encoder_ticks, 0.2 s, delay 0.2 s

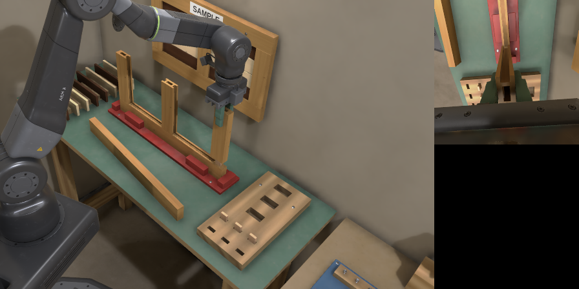R joints 32 36 75 0 70 -103, 475 -337 233, 0 0 -100, 94 -33 0, 22. Torso joints 471. Base. Camera -413 -644 973, 70 25 -66, 40 -91 8
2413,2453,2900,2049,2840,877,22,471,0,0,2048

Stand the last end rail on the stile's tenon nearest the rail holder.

2413,2466,2912,2049,2815,878,0,471,0,0,2048
